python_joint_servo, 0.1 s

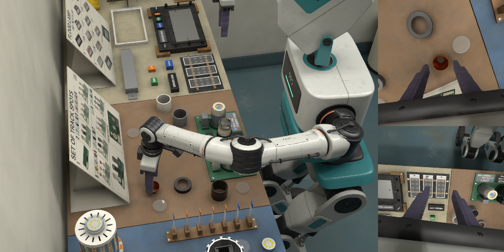R joints 147 78 -111 117 -63 115 -137, 309 -371 266, 0 1 -100, 0 100 1, 54. L joints 101 18 -114 61 -72 74 -156, 606 147 53, 7 -2 -100, 26 97 0, 59. Torso joints 278. Base. Camera 571 1162 1422, -6 -67 -74, -100 9 0
right.servo_j([2.560, 1.365, -1.931, 2.040, -1.094, 2.011, -2.389])
right.gripper.move(0.054)
left.servo_j([1.759, 0.315, -1.993, 1.063, -1.261, 1.285, -2.726])
left.gripper.move(0.059)
torso.move(0.278)
base.move(0.000, 0.000, 0.000)

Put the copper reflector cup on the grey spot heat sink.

right.servo_j([2.559, 1.364, -1.930, 2.040, -1.094, 2.011, -2.389])
left.servo_j([1.738, 0.314, -1.998, 1.066, -1.272, 1.265, -2.720])
